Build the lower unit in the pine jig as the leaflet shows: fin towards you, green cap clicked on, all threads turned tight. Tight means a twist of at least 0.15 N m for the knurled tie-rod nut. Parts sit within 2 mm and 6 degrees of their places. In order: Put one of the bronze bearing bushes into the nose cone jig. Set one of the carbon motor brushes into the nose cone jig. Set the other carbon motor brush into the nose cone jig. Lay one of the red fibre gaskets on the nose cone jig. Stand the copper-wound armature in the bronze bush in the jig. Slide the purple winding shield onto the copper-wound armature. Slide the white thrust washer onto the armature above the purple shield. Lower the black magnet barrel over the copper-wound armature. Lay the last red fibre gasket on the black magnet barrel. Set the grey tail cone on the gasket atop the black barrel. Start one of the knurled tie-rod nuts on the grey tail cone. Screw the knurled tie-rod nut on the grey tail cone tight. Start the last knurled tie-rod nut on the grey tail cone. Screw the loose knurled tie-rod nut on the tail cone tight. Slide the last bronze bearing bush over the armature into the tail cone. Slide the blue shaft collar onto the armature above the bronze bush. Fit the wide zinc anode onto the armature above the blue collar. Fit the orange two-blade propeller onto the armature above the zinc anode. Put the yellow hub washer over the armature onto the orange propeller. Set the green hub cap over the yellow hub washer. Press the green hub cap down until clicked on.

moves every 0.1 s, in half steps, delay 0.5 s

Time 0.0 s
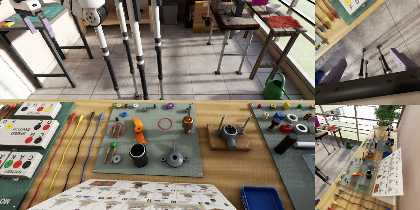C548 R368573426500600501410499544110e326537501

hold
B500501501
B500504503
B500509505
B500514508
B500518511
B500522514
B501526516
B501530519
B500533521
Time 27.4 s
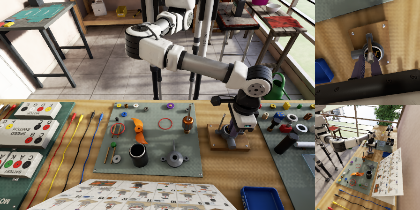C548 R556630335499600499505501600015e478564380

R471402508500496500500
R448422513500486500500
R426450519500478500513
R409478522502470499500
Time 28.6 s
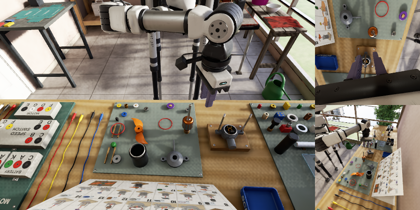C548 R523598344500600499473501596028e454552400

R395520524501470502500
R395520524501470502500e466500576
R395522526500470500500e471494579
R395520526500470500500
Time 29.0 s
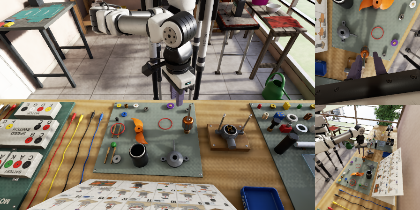C548 R500602350500600500452500588028e441559415

R395522526501470502500
R395526526501468502500
R401534526501468502500
R409548522501468502500
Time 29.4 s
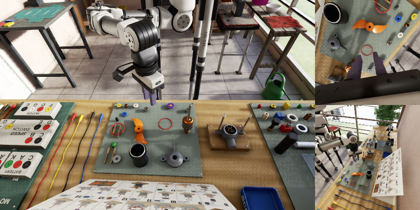C548 R478607355500600500434500575028e433561432

R424566518501474502500
R444584514501486502500
R465584508
R484570502
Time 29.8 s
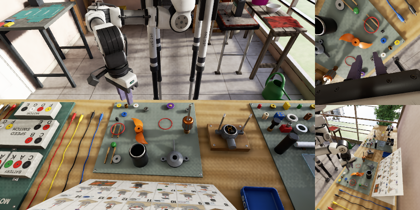C548 R456612361500600500418500557028e428566446

R496546501
R500520500500500500500
hold
hold
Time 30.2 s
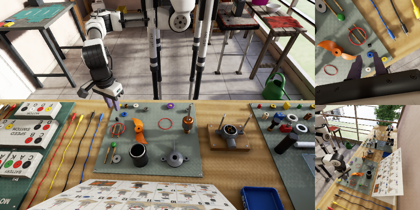C548 R443629364500600500412500547028e427575452

R500506500500492500500
R501514502500484500500
R501524502500478500500
R500528500500478500500
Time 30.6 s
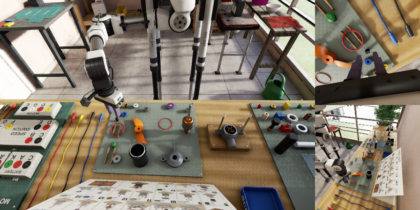C548 R442635364499600500412499547028e427578452

R500530500500486500500
R500526500
R500514500
hold
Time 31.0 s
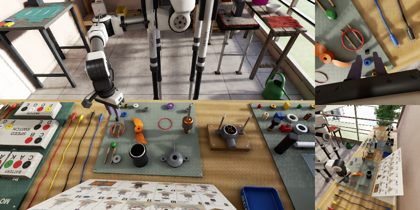C548 R443637365499600500407499538028e427579453

hold
R500500500500500500481
hold
hold
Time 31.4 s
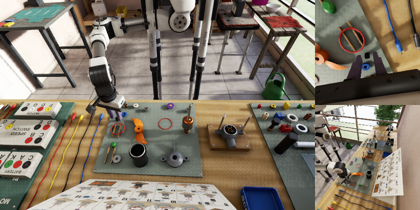C548 R443643364499600500405499532028e427582453

hold
hold
R500500500500500500496
hold
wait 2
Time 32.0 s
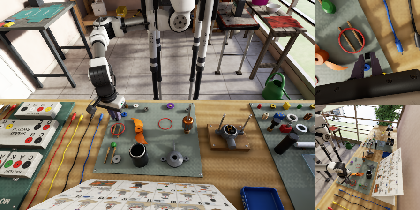C548 R443643364499600500405499532012e427582453

hold
hold
hold
R498502501
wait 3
R500476500
R502446499
R510414497e499464496
R522398496
R540398493500498500500
R561410489500496500500
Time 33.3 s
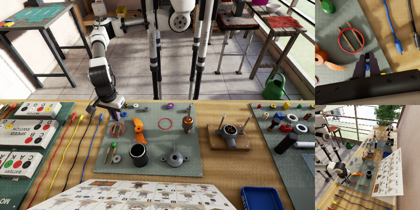C548 R442641364500600500405499532011e427581453

R583428485502494499500
R597444483502492499500
R603458481500492500500
R609468479499492498500
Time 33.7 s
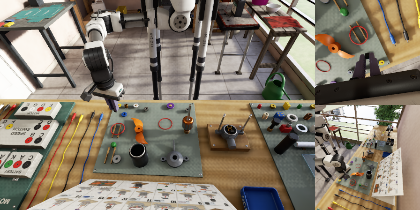C548 R447621364499600500405499531011e427571451

R610472479499492498500
R611474481499492498500
R609472481500492500500
R609470479500492500500
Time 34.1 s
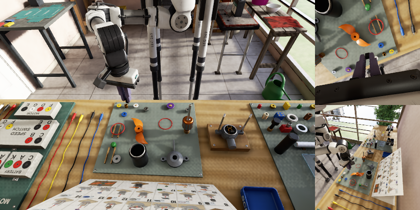C548 R466608360499600500404499526011e430563440

R609472479499494498500
R609472479499494498500
R610472479500492500500
R611472481500492500500
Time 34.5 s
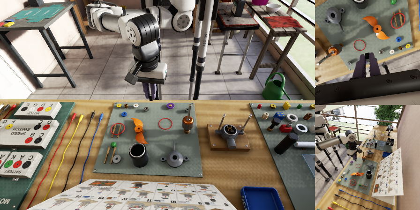C548 R490602355499600500402499521011e436558425

R609472481499492498500
R609472479499492498500
R609478479500492500500
R609492481500492500500
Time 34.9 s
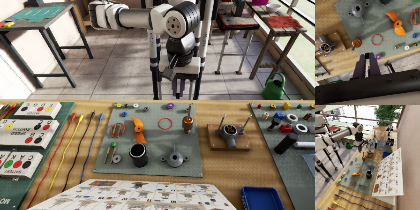C548 R513596351499600500401499516011e447552408

R601524482499492498500
R585556484499494498500
R555586488
R527604494
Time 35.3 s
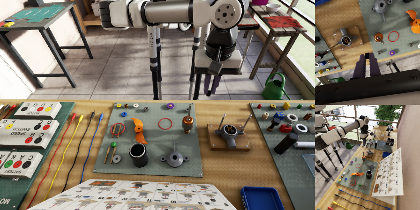C548 R537590346499600500400499510011e463547394

R508612498
R500608500
R498588501
R499562502
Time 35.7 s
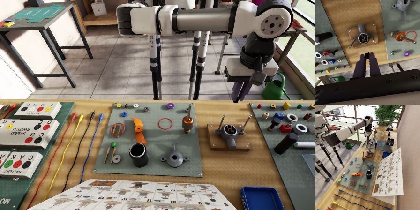C548 R555601343499600501400499506011e476552384

R500530500
hold
R500500500
hold
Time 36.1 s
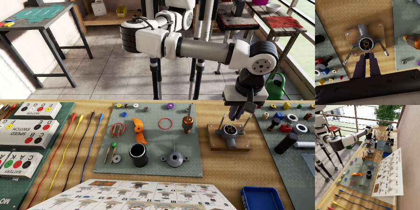C548 R556623343499600500400499506011e475562381

hold
R500504500
R502506499
R502508499
R500510500
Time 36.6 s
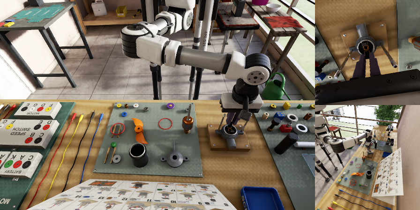C548 R556627343500600500400500506011e475564381

R500510500
R500510500
hold
hold
hold
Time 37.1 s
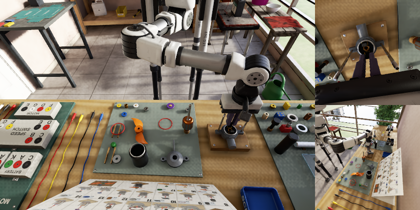C548 R556628343500600500400500506011e475565381

R500500500500498500510
R500500500500498500508
hold
hold
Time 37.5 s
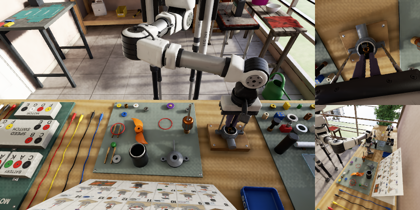C548 R556630343500600500400500506011e475566381

hold
hold
R500496500
R500476500
R498450501
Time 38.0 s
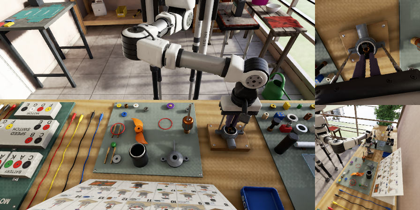C548 R556630343500600500400500505011e475566381

R498422501
R498404499
R488398501
R470402502
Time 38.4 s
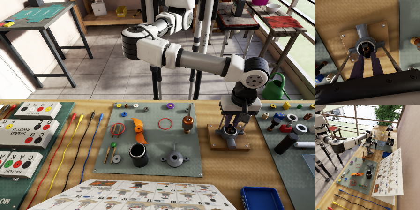C548 R556628343500600500400500505019e475565381

R443420504500504500500
R419442507501506502540
R402472507501504502540
R396494507500504500540
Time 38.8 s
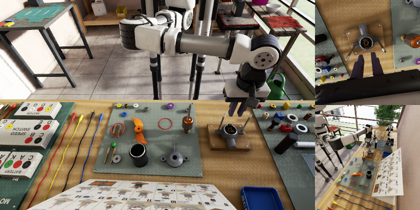C548 R555609343500600500400500505019e475555383

R392508508502506499540
R392512508502506499532
R394514507501504502500
R394514507501504502500
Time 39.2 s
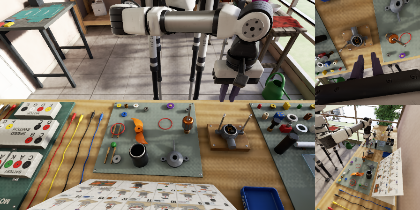C548 R539596344499600500400499507026e464550392

R393512506500506500500
R391514506500506500500
R392514508
R394514507501504502500
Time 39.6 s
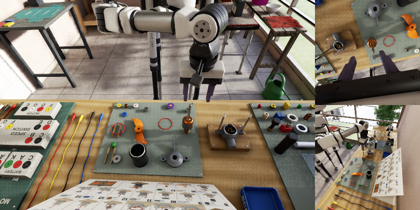C548 R516598346500600500401500511059e450554404

R394512507500506500500
R392514508500506500500
R392516508501504502500
R394518507501504502500
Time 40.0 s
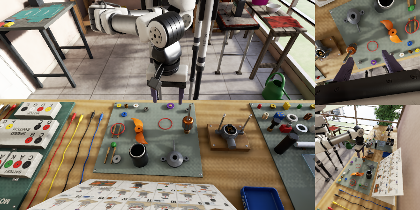C548 R493601348500600500401500515072e439558418

R400530506500506500500
R408546506500506500500
R424568505
R441584504499502502500
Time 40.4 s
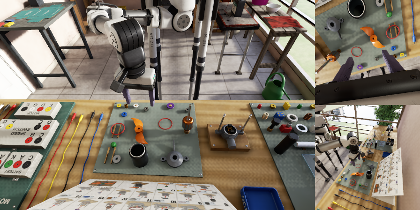C548 R470604350500600501402500518072e433561430

R463596502
R484598501
R494580500
R498556501
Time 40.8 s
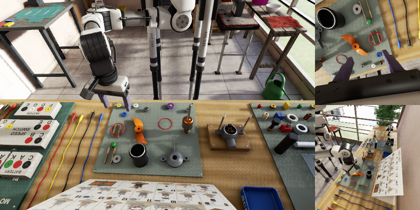C548 R450614351500600501402500521072e430567437

R501528502
hold
hold
hold
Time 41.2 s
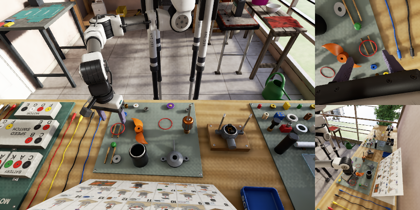C548 R445633351500600500402500522072e429577439

R500520500
R501538502
R501540502
R500528500
R500514500
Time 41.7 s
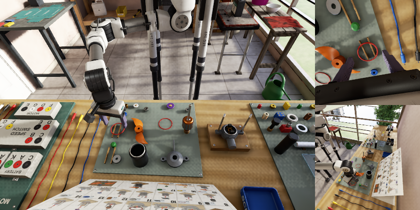C548 R445637352499600500402499522072e429578440

hold
hold
R500500500500500500497
hold
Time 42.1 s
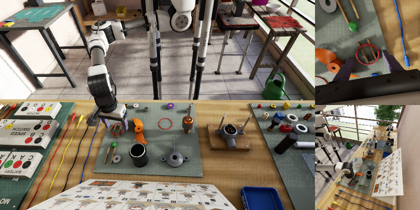C548 R445643352500600500402500522072e429582440

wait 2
R500500500500500500497
hold
R500500500500500500497
hold
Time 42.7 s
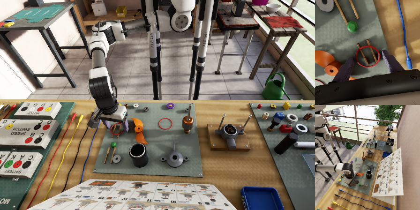C548 R445645352500600500402500522070e429582440

R500500500500500500497
hold
R500500500500500500497
hold
